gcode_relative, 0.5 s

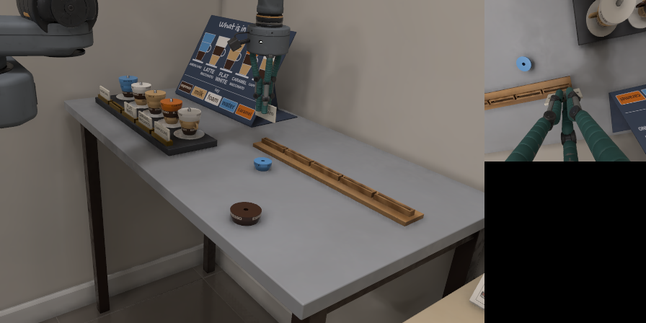R 697 -11 110, 1 0 -100, -52 85 0, 10. Base. Camera -19 -889 444, 55 74 -39, 81 -58 5

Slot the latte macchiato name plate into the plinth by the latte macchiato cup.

G91 G1 X-54.1 Y101.8 Z27.8 A0.9 B0.0 C-0.5 S0.0
